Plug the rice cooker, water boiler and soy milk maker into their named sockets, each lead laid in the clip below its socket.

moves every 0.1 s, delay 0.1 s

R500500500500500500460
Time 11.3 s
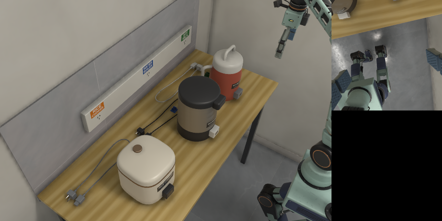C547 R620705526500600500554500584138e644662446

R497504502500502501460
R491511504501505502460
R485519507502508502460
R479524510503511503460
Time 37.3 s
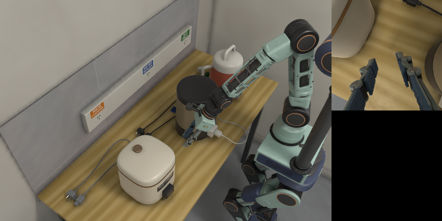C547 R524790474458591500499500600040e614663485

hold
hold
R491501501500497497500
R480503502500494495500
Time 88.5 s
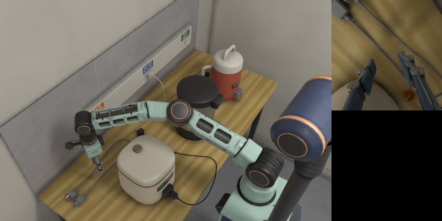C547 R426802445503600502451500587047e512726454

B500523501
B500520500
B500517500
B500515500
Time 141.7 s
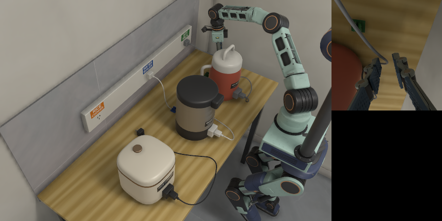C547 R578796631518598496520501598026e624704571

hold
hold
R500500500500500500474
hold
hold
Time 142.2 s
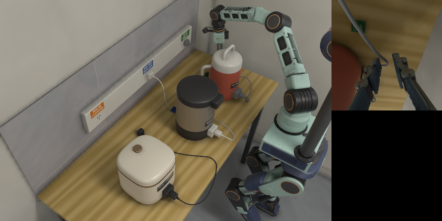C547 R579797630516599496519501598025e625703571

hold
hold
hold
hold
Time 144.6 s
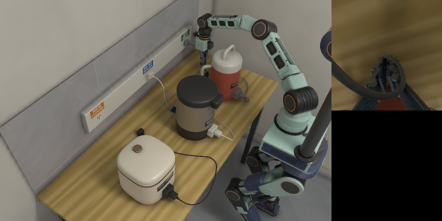C547 R555809626504600492564503576003e612714573

R501508499499499498500e499509504
R502515497498499497500e496514505
R502518498498500498500
R502515498499500499500
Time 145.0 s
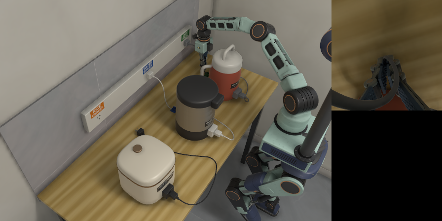C547 R555813625507599490564503577003e612717574

R501512499
R500511500
R497507502
R495503504
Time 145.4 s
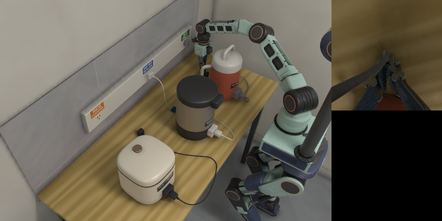C547 R555818625507599489564503577003e611720575

R498501502
R503500498
R504500497
hold
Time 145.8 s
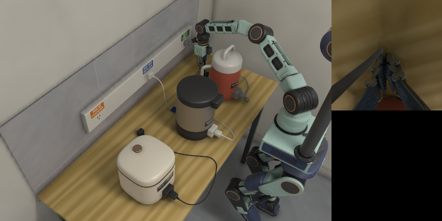C547 R555818625507599490564503577003e610721575

hold
hold
R500500503501500498500
R499498507503500497500
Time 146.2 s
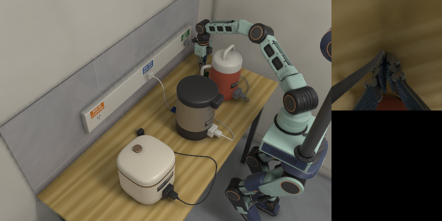C547 R555818625508599490564503577003e611720575

R498493506
R498489503501500499527
R499491501
R499497500
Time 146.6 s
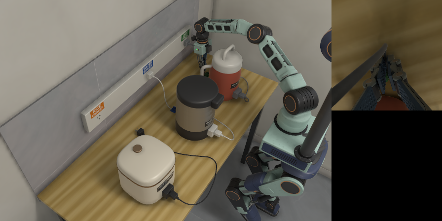C547 R555815627510599493564499577009e609720574

hold
hold
hold
R500498500
R500490500
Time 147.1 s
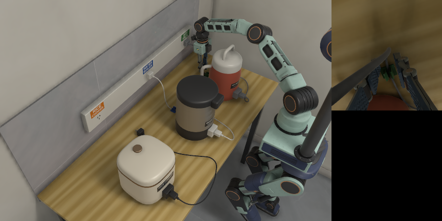C547 R555815627510599493564499577030e609720574

R501480499
R505472496
R510471493
R510476492
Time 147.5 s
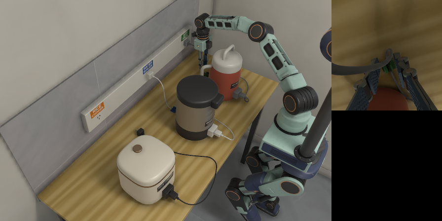C547 R556808627510599493564499577030e610715572

R508484493
R504493496
R501498499
hold
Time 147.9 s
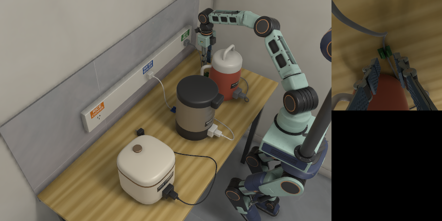C547 R559800624510599493564499577030e614708570

hold
R508496494
R514490488500500500517
R513480482e518475490
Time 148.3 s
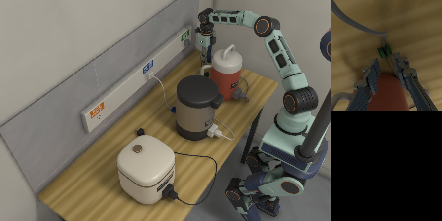C547 R560800623511599492564499577030e615707570

R504474479
R489469480
R474466482
R466465483499500500500
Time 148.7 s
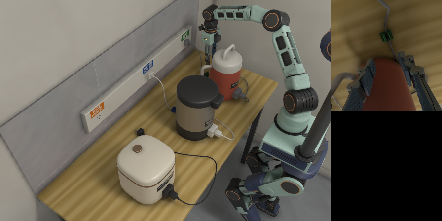C547 R562789615510599493564499577047e619696564

R467465483
R469466479
R473470474
R477475470
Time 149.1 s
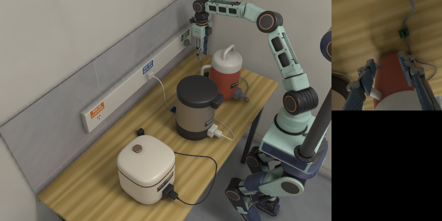C547 R548774607510599492564500577047e611695560

R482480471
R486486476
R492492484e500496497
R497496493e502499501
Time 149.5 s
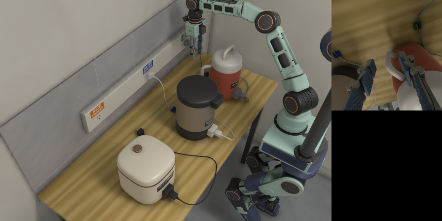C547 R539764595510599493564499577047e607691553

R499499498499500501500e501500501
hold
hold
hold
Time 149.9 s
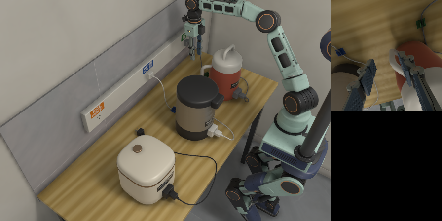C547 R538763593510599492564500577047e608691554

B500502500
B500505500
R500500500 B500508500
B500511500
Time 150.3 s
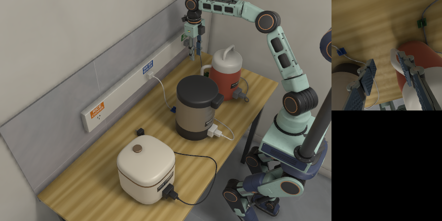C547 R538763592509599492564500577047e607691553

B500515500
B500518500
B500521500
B500523500
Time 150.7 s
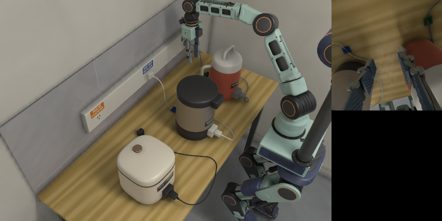C547 R534763586509599492564500577047e604691548

B500526500
B500528500
B500530500
B500532500
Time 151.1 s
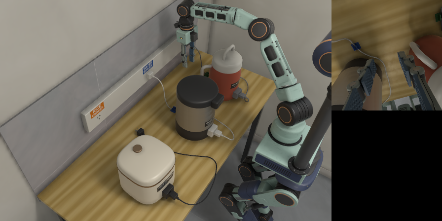C547 R527763577509599492564500577047e597691539

B500534500
B500536500
B500537500
B500538500
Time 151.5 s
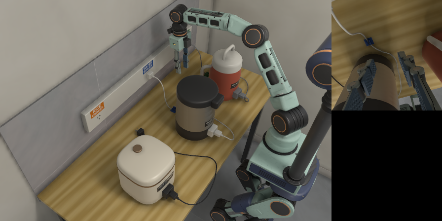C547 R519763564509599492564500577047e589691527

B500538500
B500539499
B500539499
B500539500
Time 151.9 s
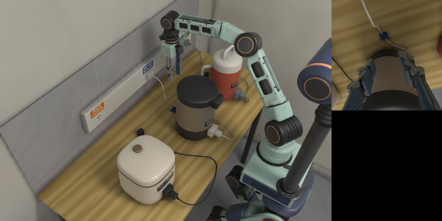C547 R509763551509599492564500577047e579691513

B500538500
B500538500
B500536500
B500535500
